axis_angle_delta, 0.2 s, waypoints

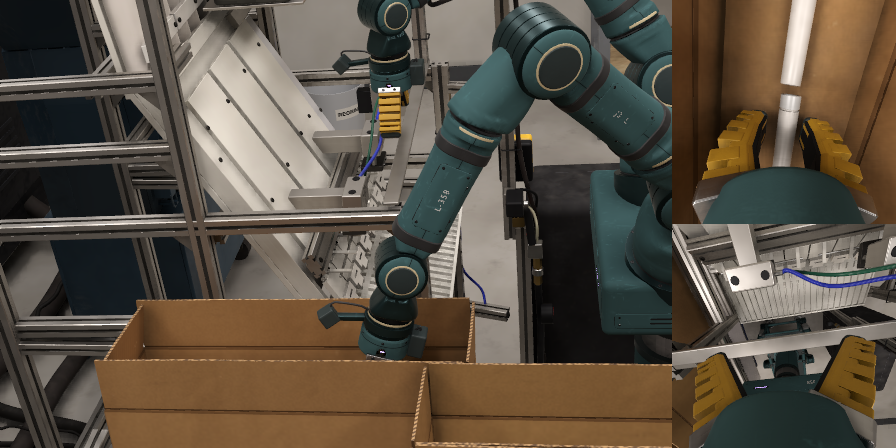R 510 -58 1098, 0 0 -100, 0 -100 0, 87. L 508 397 899, 27 10 -96, 1 -100 -10, 38. Camera 267 1509 1829, 20 -84 -50, -98 -16 -12

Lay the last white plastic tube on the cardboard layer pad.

right position: 0.0 0.0 0.0
left position: 0.0 -0.3 0.0; gripper: 3.7
